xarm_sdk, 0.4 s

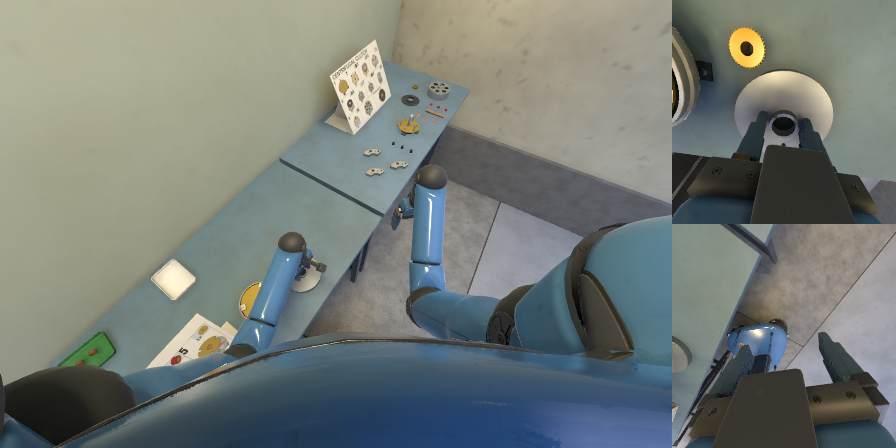R 475 -324 179, 0 0 -100, 0 -100 0, 94. L 419 61 35, 0 0 -100, 72 -69 0, 47. Base. Camera 97 -11 895, 50 -8 -86, -17 -99 0
right.set_servo_cartesian([474.6, -323.7, 179.1, 180.0, -0.1, 0.0])
right.set_gripper_position(850)
left.set_servo_cartesian([418.9, 61.4, 35.2, -180.0, -0.2, 46.3])
left.set_gripper_position(424)
base.move(0.0, 0.0, 0.0)

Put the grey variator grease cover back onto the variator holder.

right.set_servo_cartesian([474.7, -323.6, 179.1, 180.0, -0.2, 0.0])
left.set_servo_cartesian([419.0, 61.4, 37.4, -180.0, -0.2, 46.3])
left.set_gripper_position(243)
base.move(0.0, 0.1, 0.0)
